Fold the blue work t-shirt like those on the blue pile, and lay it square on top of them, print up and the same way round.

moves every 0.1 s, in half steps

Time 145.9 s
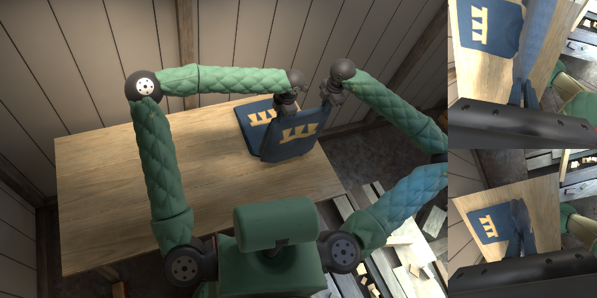C558 R622761463501600499532499405008e718740392 L574761447500600499532499405007e453688413

R497516503 L495516503
R495518505 L495518505
R496518507 L495520505498500500500e510518516
R496520507498500499500 L494520508
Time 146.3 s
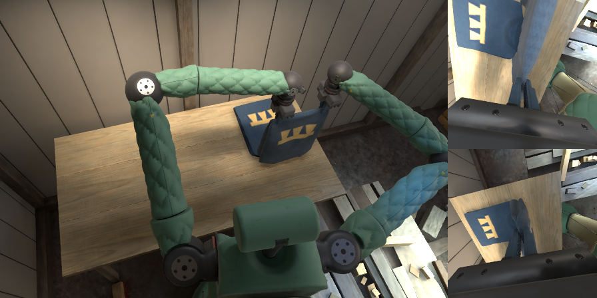C558 R621765465500600498532498405008e718742393 L573766449500600498533498406007e452690415

R494520508 L494520510500500498500
R492520510 L492520510500500498500
R493520512 L491520513498500499500
R491520515498498499500 L493520514
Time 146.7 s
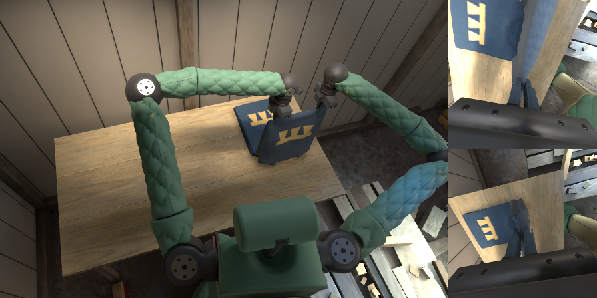C558 R620771468501600497532497405008e717744395 L572771452501600496533496406007e451694417

R492520516e483504523 L491520515
R490520519e486504520 L490522517498500500500e508522515
R490520519500500500500 L490522519
R492520518498500499500 L491520521498500499500
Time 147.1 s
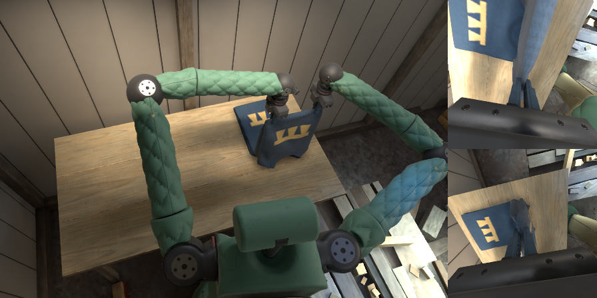C558 R618776473501600495532495406008e715744398 L571776457501600495532495406007e451697419

R491520521 L491522521
R489520523 L489522521
R489522521498500499500 L489522521498500499500
R491522521 L489522521
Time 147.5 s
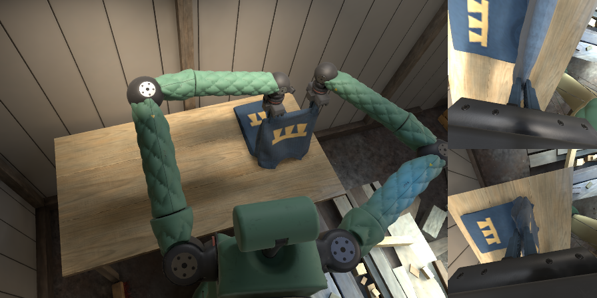C558 R617781477502600494532493406008e712746402 L569781461502600494532493406007e450702422

R489522523 L489522523e510526516
R489522523498500500500 L489522523498500500500e512526516
R490522525498500499500 L489522523e511532518
R488524528498500499500 L488524526498498499500e509534518
